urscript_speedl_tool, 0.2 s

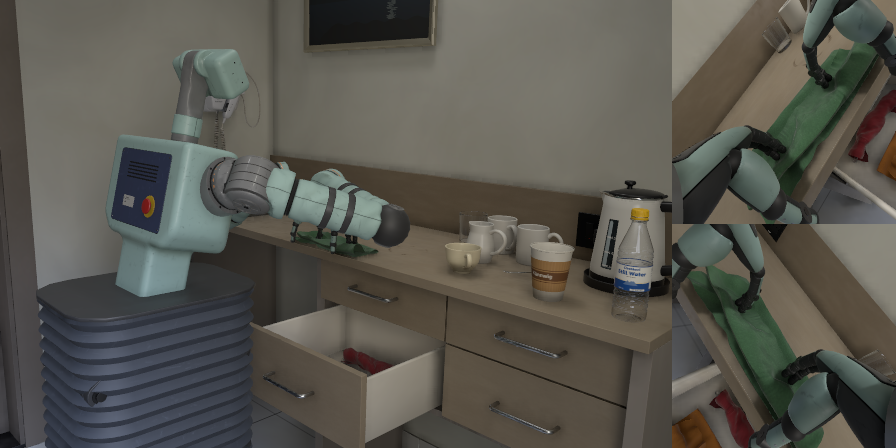R 23 404 1679, -2 100 -4, 56 5 82, 71, tips 13 -3 105, 18 81 105, 3 81 106. L -78 404 1786, -5 100 -2, -86 -5 -51, 71, tips 12 3 104, 18 -81 105, 3 -81 105. Base. Camera 1259, 0 20 98, 100 -2 0

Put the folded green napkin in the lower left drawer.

speedl(in_tool([0.000, -0.005, 0.001, 0.00, 0.00, 0.00]), a=5) # right
rq_move(32) # right
set_thumb([0.000, 0.000, 0.000]) # right
set_index([0.000, 0.000, 0.000]) # right
set_middle([0.000, 0.000, 0.000]) # right
speedl(in_tool([0.003, 0.004, 0.001, 0.03, 0.01, 0.00]), a=5) # left
rq_move(31) # left
set_thumb([0.000, 0.000, 0.000]) # left
set_index([0.000, 0.000, 0.000]) # left
set_middle([0.000, 0.000, 0.000]) # left
set_base([0.000, 0.000, 0.00])
